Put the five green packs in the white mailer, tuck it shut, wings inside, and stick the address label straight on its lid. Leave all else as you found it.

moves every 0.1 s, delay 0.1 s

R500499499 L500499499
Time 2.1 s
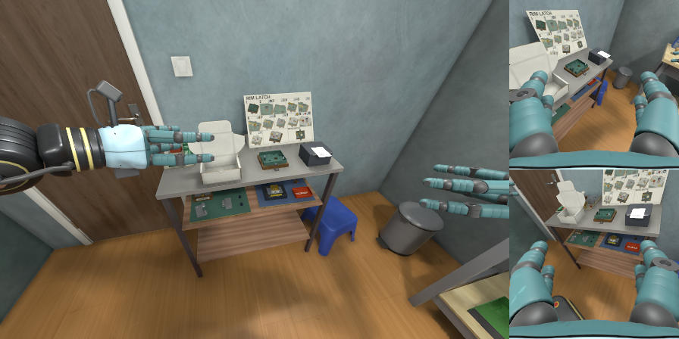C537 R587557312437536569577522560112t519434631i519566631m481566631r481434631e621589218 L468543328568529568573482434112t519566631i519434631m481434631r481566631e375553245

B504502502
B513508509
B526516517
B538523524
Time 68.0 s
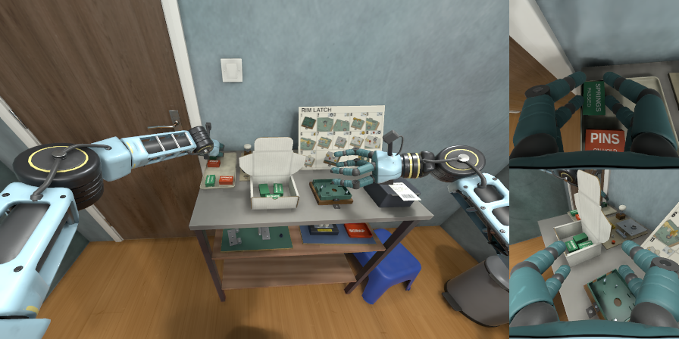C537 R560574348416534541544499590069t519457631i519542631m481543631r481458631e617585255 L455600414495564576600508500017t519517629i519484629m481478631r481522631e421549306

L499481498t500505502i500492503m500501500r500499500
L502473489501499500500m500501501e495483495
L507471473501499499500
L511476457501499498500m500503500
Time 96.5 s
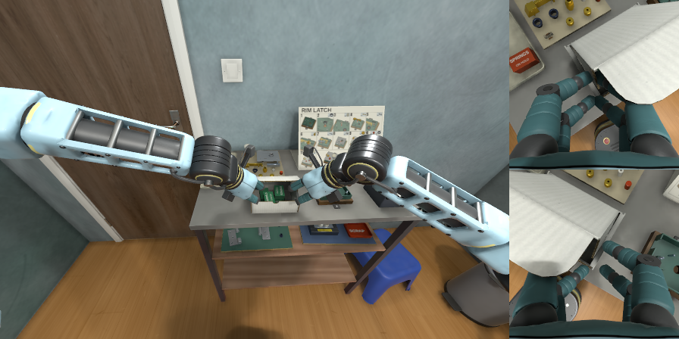C537 R534590340470583547584500554019t519483631i519518631m481515631r481485631e610571274 L499589340529582549586500448000t519506631i519491631m481496630r481507630e415517289

R504498496500499500500 L497501499i502516493
R503495491500497500500 Li502516493
R504493487500494500500 Li502516493
R507492487500491500500 Lt499488494i502515493
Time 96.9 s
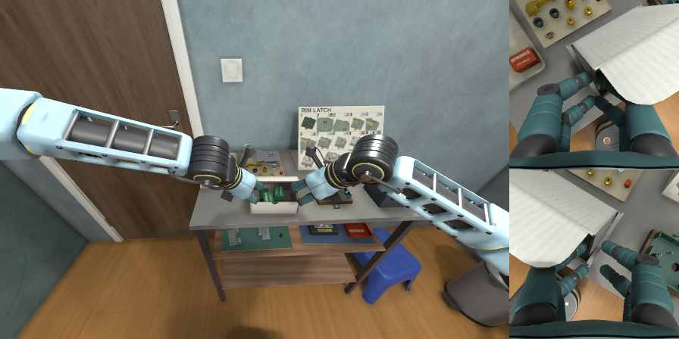C537 R535589338469583547583500555017t519484631i519516631m481516631r481484631e611571273 L498589339529582549585500448000t519507631i519492631m481496630r481507630e414517288

R514492491500488500500 Li502515493
R521492495500484500500 Li502515493
R520486503501483501500 Li502515493
R511474512503484504500 Li502515493
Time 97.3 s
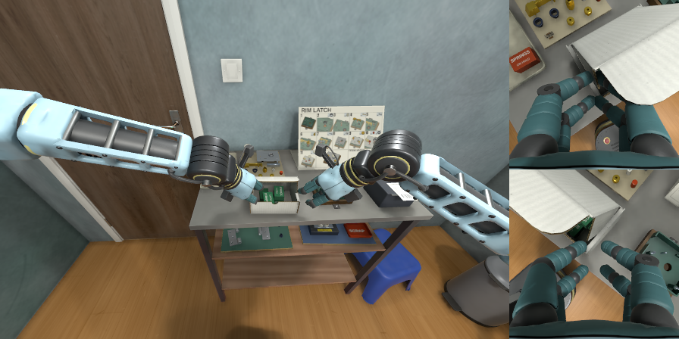C537 R540586335462583541573500568017t519484631i519516631m481516631r481484631e615570268 L498589340529582549585500448000t519507631i519492630m481496630r481507630e414517288

R499462522506487507500 Li502515493
R490455528507490508500 Li502515493
R480458526507493508500 Li502515493
R469468520506496506500 Li503515493
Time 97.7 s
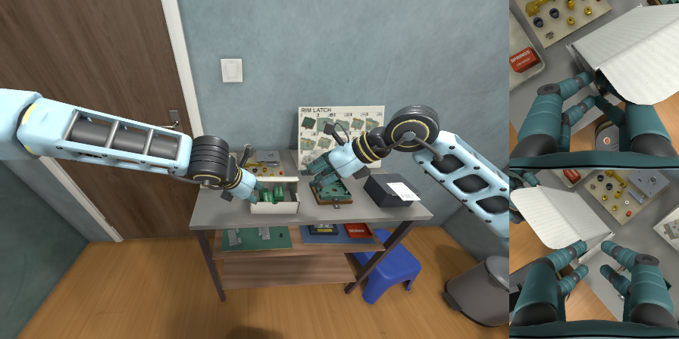C537 R540573343449577539562501579017t519484631i519516631m481516631r481484631e613568270 L498589340529582549585500448000t519507631i519492630m481496630r481507630e414517288

R460482511504498504500 Li503515493
R456494504 Li503515493
R463504500 Li503515493
R477511499 Li503515493
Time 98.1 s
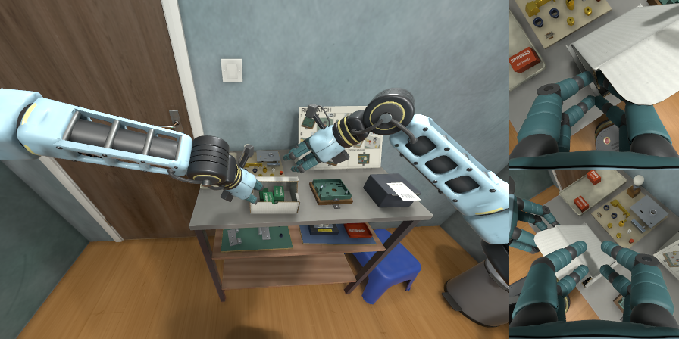C537 R526567347445573540559500580017t519484631i519516631m481516631r481484631e605566279 L498589339529582549585500448000t519507631i519492630m481496630r481507630e414517288

R491512499 Li503515493
R498508499 Li503515494
Li503515494
Li503515494
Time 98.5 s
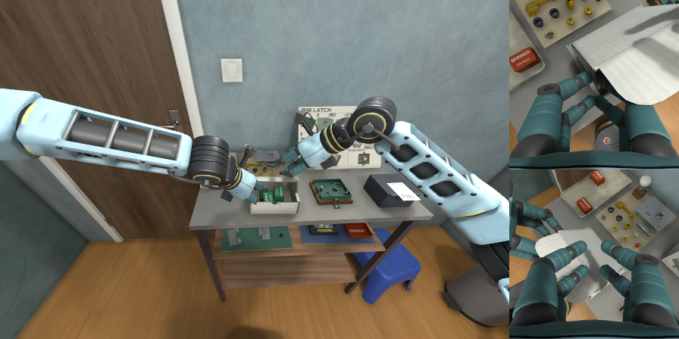C537 R522570347445573541560500580017t519484631i519516631m481516631r481484631e603567281 L498589339529582549585500448000t519507631i519492631m481496630r481507630e414517288

Li503515493
R500500499 Li503515493
Lt499494497i502508497m500508496r500493497
Lt500499500i500500501m500499500r500499500
Lt500502500i500498500m500498500r500502500
Lt500504500i500496500m500496500r500504500
Lt499509500i500491500m500491500r500508500
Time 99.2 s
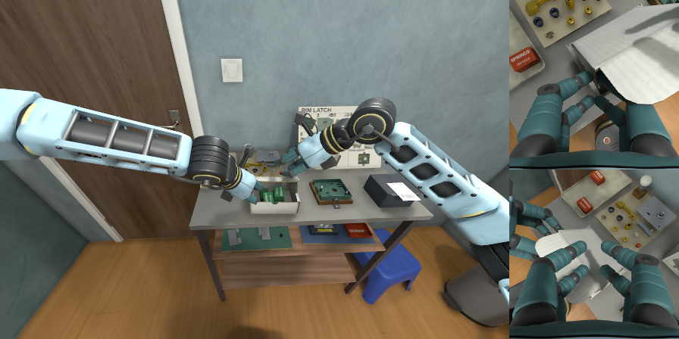C537 R522571347445573541560500580017t519484631i519516631m481516631r481484631e603567280 L498589339529582549585500448002t519509632i519491631m481493631r481508631e414517288

Lt499509499i500490500
Lt500505499i500495500m500493500
Li500499500
L500498495500501500500t500499500
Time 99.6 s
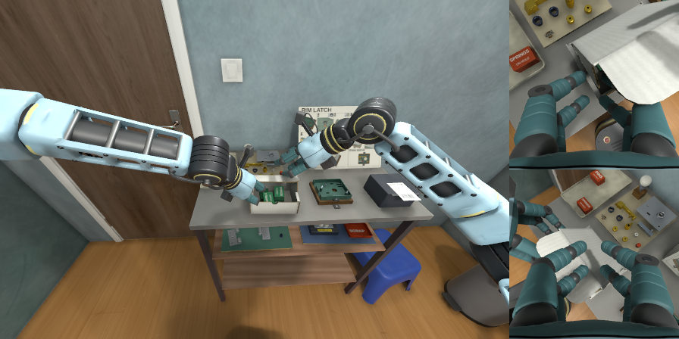C537 R522571347445573541560500580017t519484631i519516631m481516631r481484631e603567280 L498590339529583548585500448019t519517631i519482631m481485631r481515631e414517288

L499495489500504500500
L495492486500507500500i500501500
L489491487500511500500
Rr500499501 L482491492499515499500e465522491
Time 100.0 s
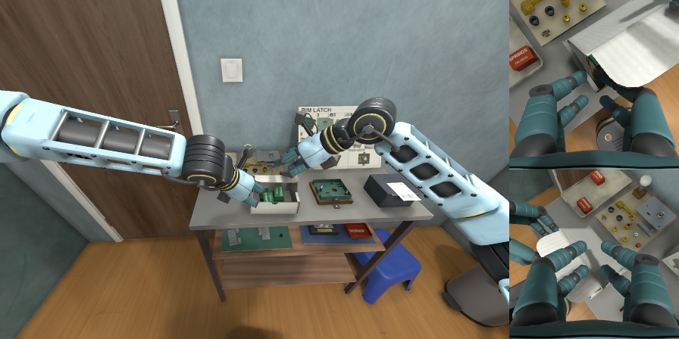C537 R522571347445573541560500580017t519484631i519516631m481516631r481484631e603567280 L497588336532583546582500443016t519516631i519484631m481484631r481516631e412517287

L475492497498519499500e458533490
R499502498500501500500 L475493506497518495500
R500506495501502501500 L481495515493512489500
R500509492501503501500 L488495523490507484500
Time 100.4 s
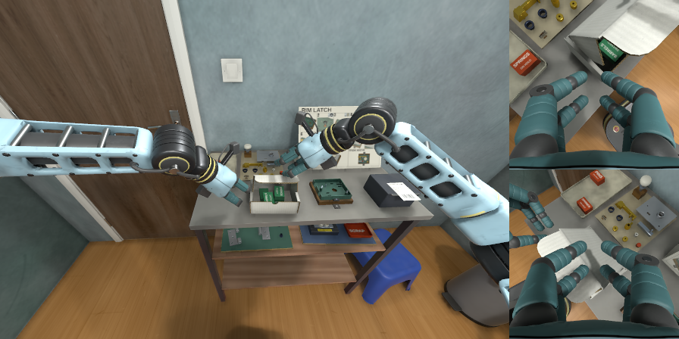C537 R522571347445573541560500580017t519484631i519516631m481516631r481485631e603567280 L490585336544582536569496427016t519516631i519484631m481484631r481516631e399527283

R501510492 L491496527489504481500
R501510493 L493497527490503482500
R500510493 L495498522491502485500
R500509495r500498500 L497498515494501490500
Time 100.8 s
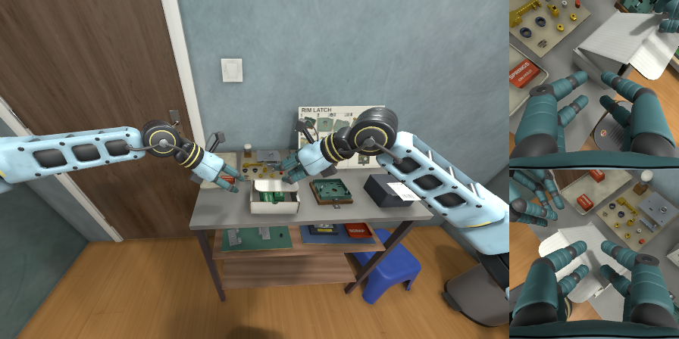C537 R523574344445572543562500579017t519484631i519516631m481516631r481484631e606569278 L487584345563575523561472426016t519516631i519484631m481484631r481516631e393537284

R500505497
hold
hold
hold
L500499505498501496500t500512500i500488500m500488500r500512500
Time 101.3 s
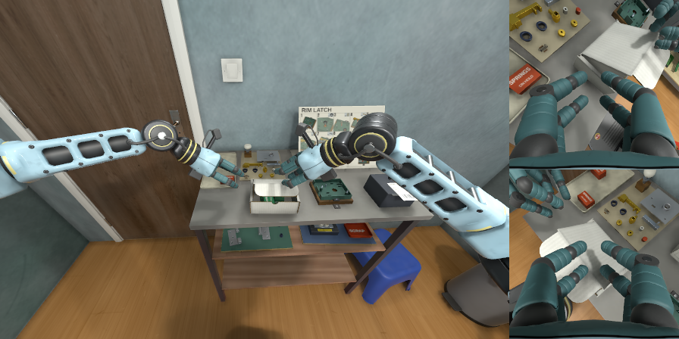C537 R522576343445572543562500579017t519484631i519516631m481516631r481484631e606570277 L486583348567571520558465427016t519516631i519484631m481484631r481516631e393541285

L500498511495501492500t500515500i500485500m500485500r500515500
L501498517492502488500i500487500
Rr500499501 L501497521491502485500t500506500
L501497524490502484500
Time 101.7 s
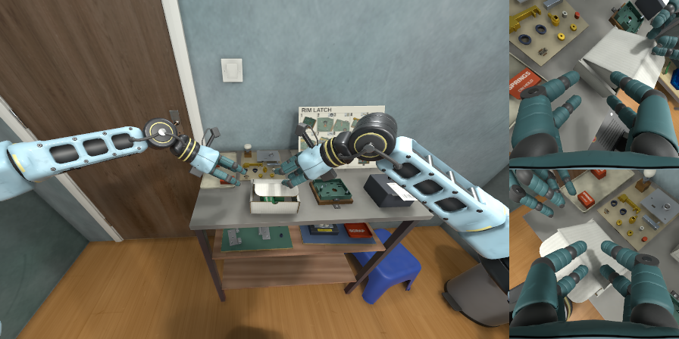C537 R522576343445572543562500579017t519484631i519516631m481516631r481484631e606570277 L487583351573567515554457428041t519529631i519472631m481472631r481528631e394543287

L501497525490502483500
L502497525490502482500
L505498524491502483500
L519500520492501485500e524514521
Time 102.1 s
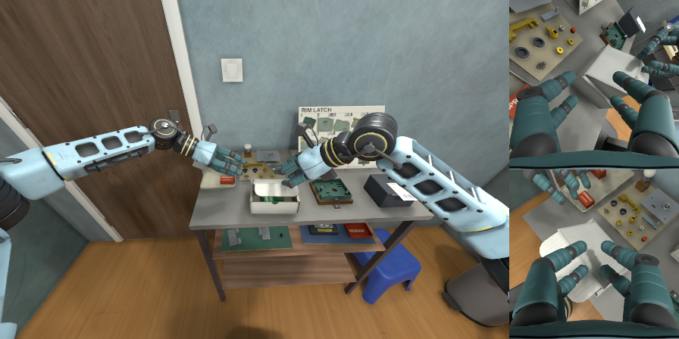C537 R522575343445572543562500579017t519484631i519516631m481516631r481484631e606570277 L487581360585552505542438434045t519531631i519470631m481470631r481531631e398550293

L535503514494501489500
L550505506497500493500
L555508500
L550512496500499499500
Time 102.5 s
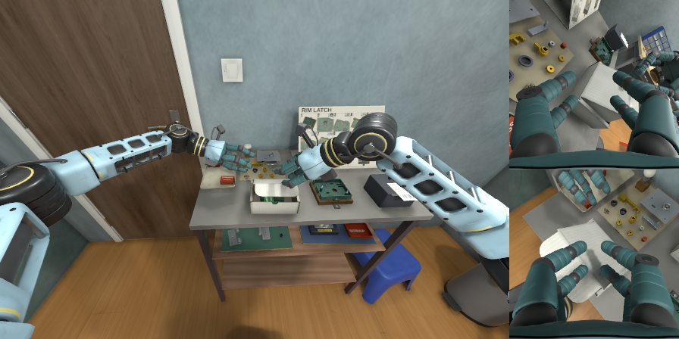C537 R522576343445572543562500579017t519484631i519516631m481516631r481484631e606570277 L497582365592539499530427439045t519531631i519470631m481469631r481531631e407554300

R500499499500500500500 L540515494499499500500
R500491500497502498500 L524518493499499500500
R499482500493504497500 L511518493499499500500
R496477494488507495500r500501500 L503513494499499499500
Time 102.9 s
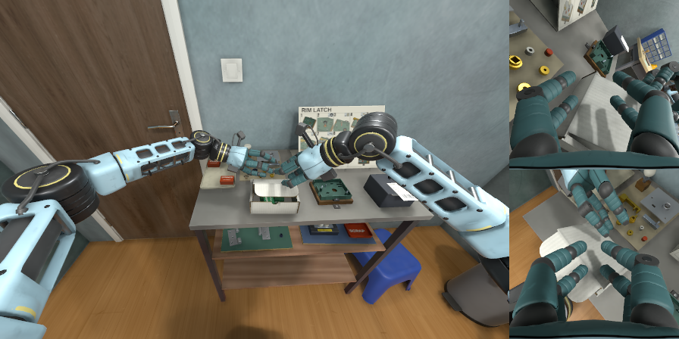C537 R522575343446573542562501578017t519484631i519516631m481516631r481483632e606569278 L512587364593538499530426440045t519531631i519470631m481469631r481531631e414557304

R493479486486509493500
R490487477484510492500
R488495470483510492500 Lr500499500
R487502467483509492500
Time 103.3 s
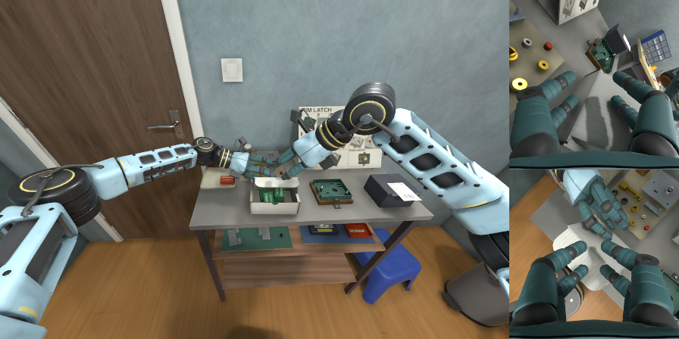C537 R521568339455582535570508571017t519484631i519516631m481516631r481484632e600561283 L513590363593537500529425441045t519531631i519470631m481469631r481532631e414559304

R488506468485508493500 Lr500498500
R492517474490505495500
R496528482
R499533486500501499500 Lr500497500
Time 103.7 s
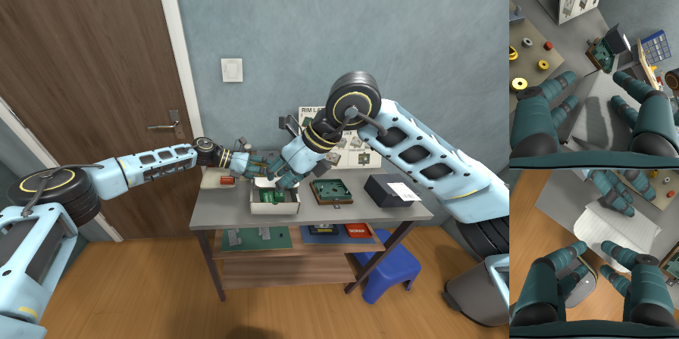C537 R517571328466591523578513562017t519484631i519516631m481516631r481484632e596558286 L513591363593537500529425441045t519531631i519470631m481469631r481532631e414559304

R501531488502500501500
R501525492506499502500
R501521497510498502500 Lr500499500
R501519500512498503500 Lr500501500
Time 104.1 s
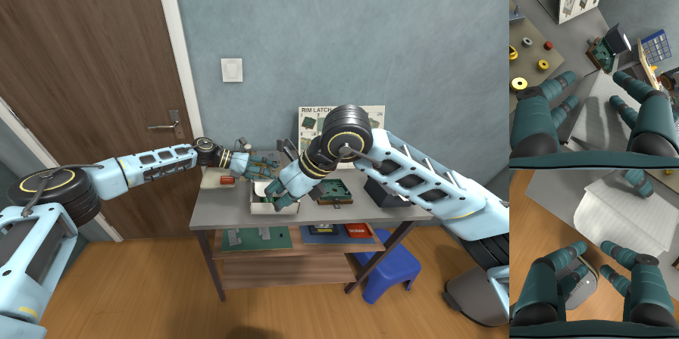C537 R517582324466590525578512561016t519484631i519516631m481516631r481484632e599564283 L513591363593537500530425441045t519531631i519470631m481469631r481530631e414559304

R501518502513498503500
R501517505516497504500
R501515509518496505500i500502501
R501509511515497506500i500503501 L500499499501500501500
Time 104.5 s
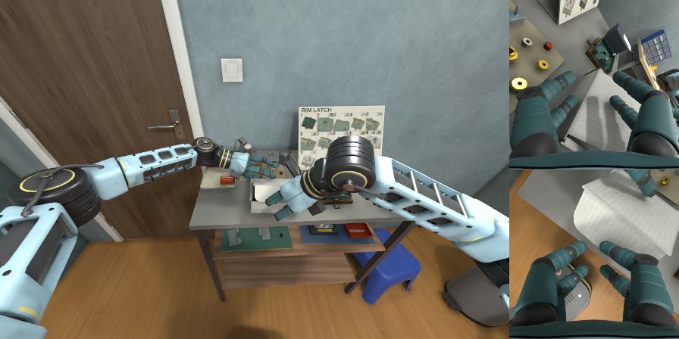C537 R517588326462584539576505565014t519484631i519514630m481516631r481484632e605569279 L513591363593537500530425441045t519531631i519470631m481469631r481530631e414559304

R501502512510497505500i500505502 L500499498502501501500
R500500511506498505500 L500500498503501501500
R501502509505498504500i500507503 L500500498503501501500m500502500
R500505508503498503500i500508503 L501500497503501501500m500503500
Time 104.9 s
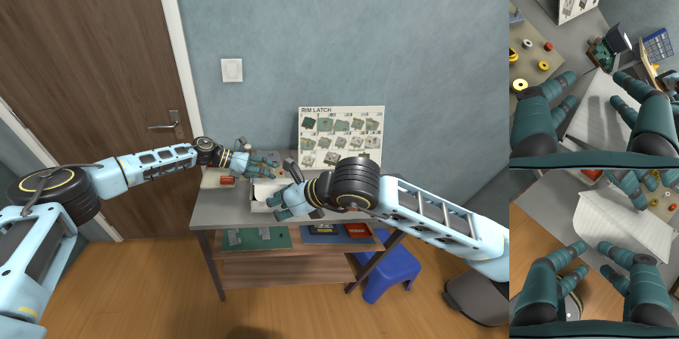C537 R517590330455575549573500568012t519484631i519512629m481516631r481484632e608573274 L513590363593538500530427439045t519531631i519470631m481468631r481530631e414559304

R500505507502499502500i500510503 L501500497502501501500
R500504506i500511504 Lm500504500
Ri500512504 L500500498500501500500
Ri500513504 Lm500505500
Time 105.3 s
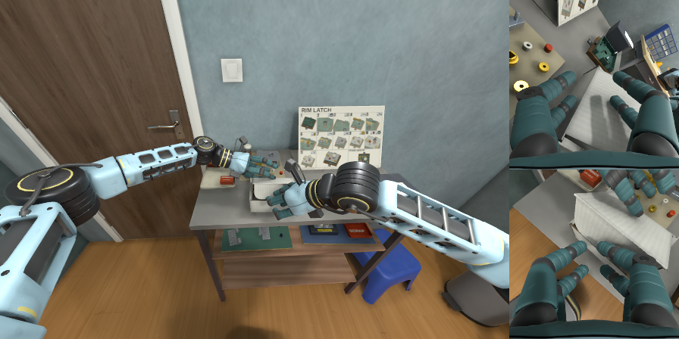C537 R517591332452571551572500569012t519484631i519511630m481516631r481484632e609574273 L513591363592539500530429436045t519531631i519470631m481467631r481530631e414558304

Ri500513503
Ri500513503 L501500498500500500500
Ri500513503 Lm500505500
Lm500506500
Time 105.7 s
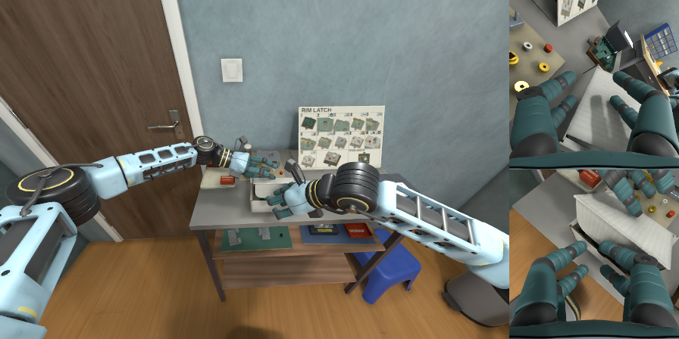C537 R517591332452571551572499569015t519484631i519515631m481516631r481484632e610574273 L513590363592539500530429436045t519531631i519470631m481468631r481530631e414559304

hold
hold
Lm500506499
hold
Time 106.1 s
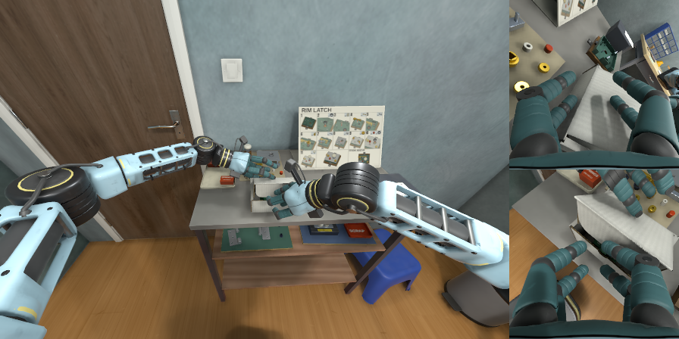C537 R517591332452571551572499569017t519484631i519517631m481516631r481484632e610575273 L513591363592539500530430436045t519531631i519470631m481468632r481530631e414558304

R500501501499500500500 L501500497501501501500m500507499
R501503501498499500500i500509502 L501500496503501502500e501494500
R501505501 L502500495505502503500m500507499
R501506500498499499500i500508502 L502501495507503504500
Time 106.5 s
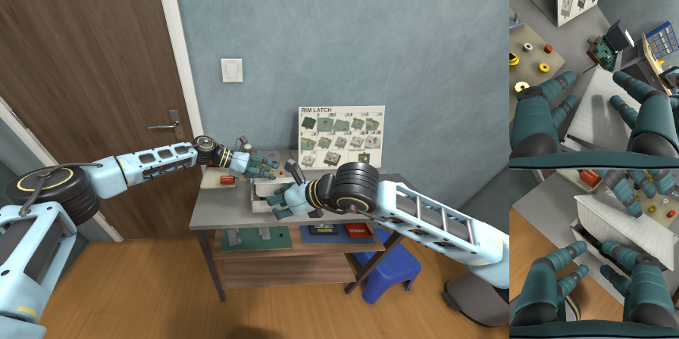C537 R517592332451571550572500570018t519484631i519517631m481516631r481484632e610575273 L513591363592540500530431434045t519531631i519470631m481469632r481531631e414558304

R500506499 L502501495508504504500
R500505497 L502501495508504505500
R500503497i500507502 L502502494508504505500m500506498
R500503497 L502502494508505506500
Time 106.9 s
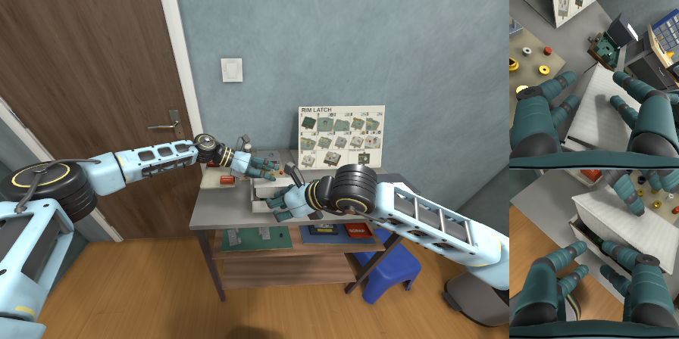C537 R517594332451573549571500570018t519484631i519518632m481516631r481484632e610575272 L513591362590544501531439427045t519531631i519470631m481470631r481531631e414555304

R500504496 L502503494508505507500
R500506494i500506501 L502504494509506508500r500499500
R502501494500502502500i500505501 L503504494509506510500m500502500
R505492497499506505500 L503504494509506511500m500501500
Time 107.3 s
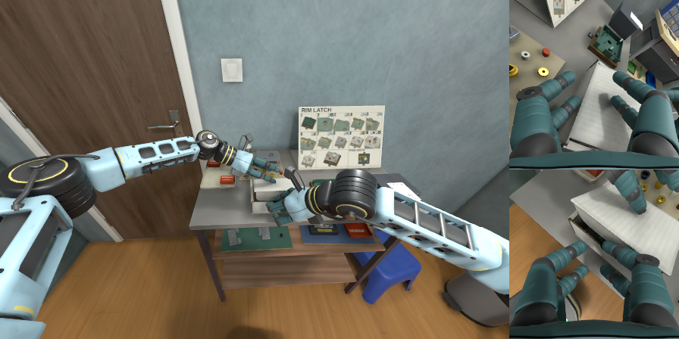C537 R517596330452573549571500570019t519484631i519518632m481516631r481484632e610576271 L514591361587550501531448420045t519531631i519470631m481473630r481532631e415553304

R510481502498510508500i500504501 L503505495509506512500m500500501
R513473505497513511500i500504501 L503507495508506513500m500497501r500498501
R518471509497515513500i500505501 L502509495507506513500m500496501r500498501
R525472512498516514500 L502511495506505511500
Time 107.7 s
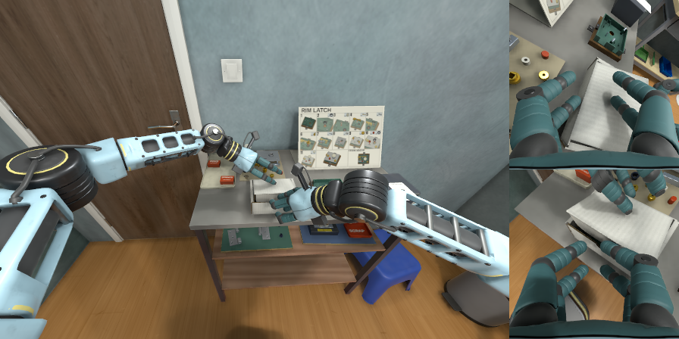C537 R520591330450570552577508563015t519484631i519514631m481516631r481484632e612575269 L515590361580560501531459414045t519531631i519470631m481473631r481531630e418548305

R531479513497517515500i500506501 L502511497505504508500
R535482513497517515500i500498499 L502511498505503507500r500491501
R537484514497516515500i500496499 L501505499m500499500r500488501
R538485515497516514500 L500496502502500501500r500487500
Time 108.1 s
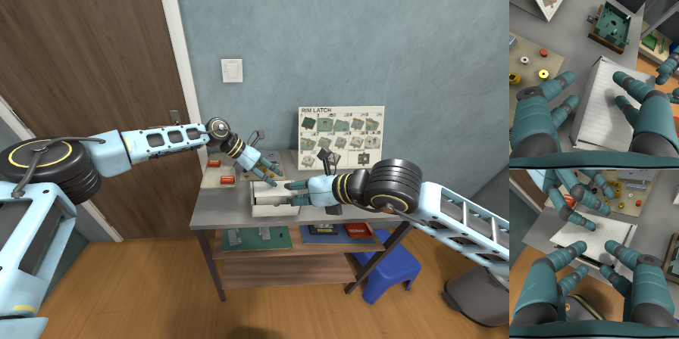C537 R530583335450563560585524546021t519484631i519521632m481515631r481484632e618574263 L515590360574567499531465411045t519531631i519470631m481470631r481538631e421545306

R538485515497516514500 L497489504500495500500r500486500
R538485514498517514500 L494486504498489502500r500485499e496482494
R537485512498517514500i500499500 L491486500497485507500r500497500
R537486509498516514500 L489490497496483510500r500504500
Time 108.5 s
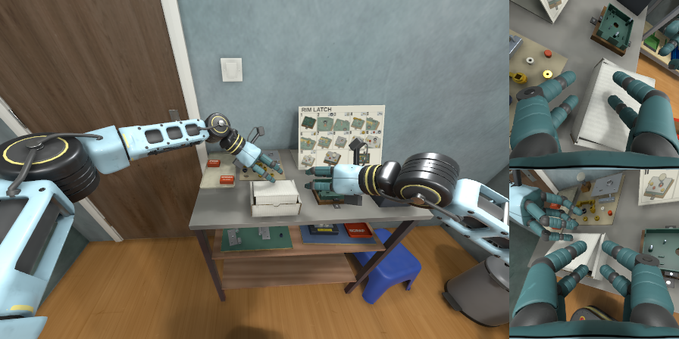C538 R543577340452556567587541527017t519484631i519517631m481516631r481484632e623572253 L514587361573569502536464414045t519531631i519470631m481470631r481526631e421542304

R538489507497516514500 L488493497495482511500r500506500
R538491504497516514500 L488495497494482512500
R537494499497516514500 L489495497494482512500
R536496494498516514500 L489495496494482512500
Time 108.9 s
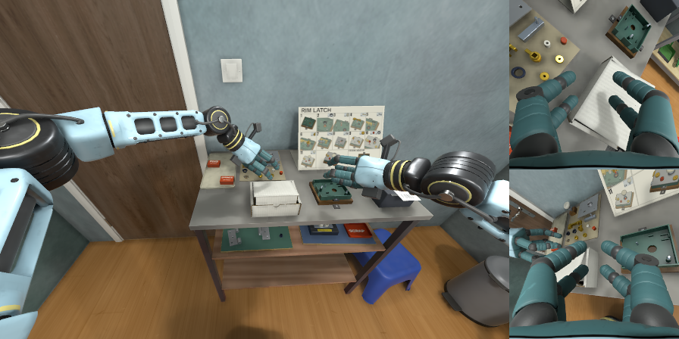C537 R557573343457551575582557509017t519484631i519516631m481516631r481484632e626569245 L510585360562578512558465426045t519531631i519469631m481470631r481529631e421532301

R536499490498517514500 L489495497495482512500
R536500488497517514500 L488495497495482512500
R536501488497516514500 L488495497494481512500
R537501488497516513500 L488495497494481512500e515488496
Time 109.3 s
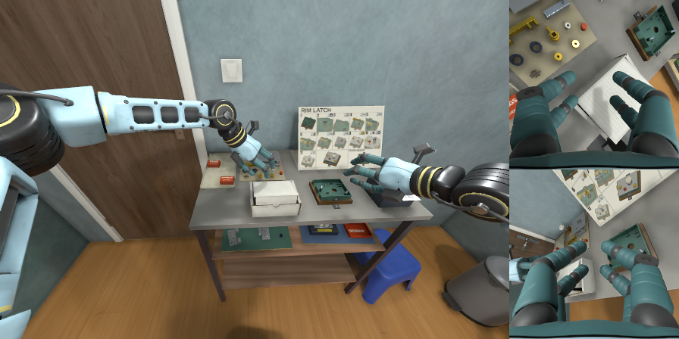C537 R570573341464546581570571491017t519484631i519516631m481516631r481484632e629562232 L506584360547587518577470443045t519531631i519469631m481470631r481530631e425523298

R537501487497516513500 L488496497494482512500e514494499
R536501487497516514500 L489496497494482512500e514498502
R536500487497516514500 L489496498494482512500e515498502
R536500487497516514500 L489495498494482512500e517498502
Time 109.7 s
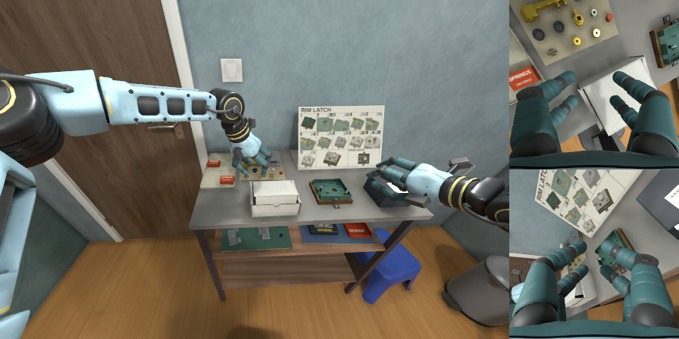C537 R584573337473544586554581476017t519484631i519516631m481516631r481484632e628552219 L502582359529594520591479465045t519531631i519469631m481470631r481530631e429520297

R536500487497516514500 L489496497494482512500e519497501
R536501487497516514500e493489479 L489496497494482512500e520498501
R536500488497516514500 L490496498495484511500e517501503
R536500488497516514500 L491497498496487509500e514503504
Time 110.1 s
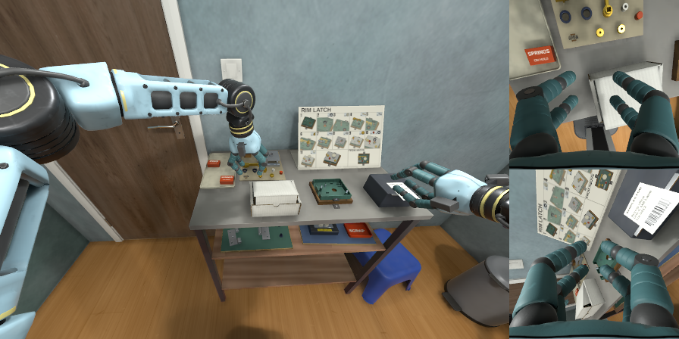C537 R597573333483543589533588464017t519484631i519516631m481516631r481484632e625545209 L497581358511598517599491487045t519531631i519469631m481470631r481530631e435518297

R535504490497516513500 L494498498497491506500e510504504
R533511492497515512500 L496499499
R526520497498512510500 L498499499500498502500
R515526503
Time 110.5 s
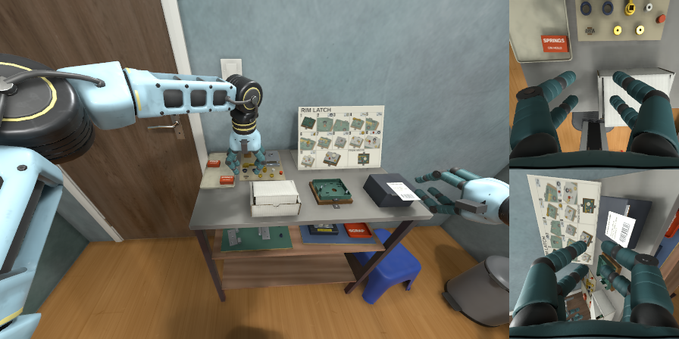C537 R610575329492544590510590457017t519484631i519516631m481516631r481484632e623543204 L495580358500599513600499500045t519531631i519469631m481470631r481530631e439519298

R504523506499503502500
R500514504
hold
hold
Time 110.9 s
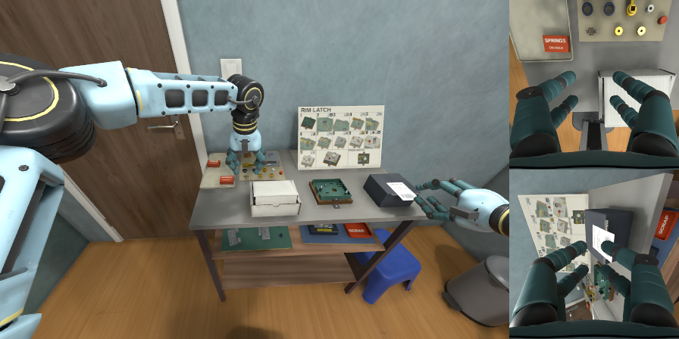C537 R614583331496545589502589455017t519484631i519516631m481516631r481484632e624545206 L495580358499599514600501501045t519531631i519469631m481470631r481530631e439519298

hold
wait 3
R498499500 L498500500
hold
hold
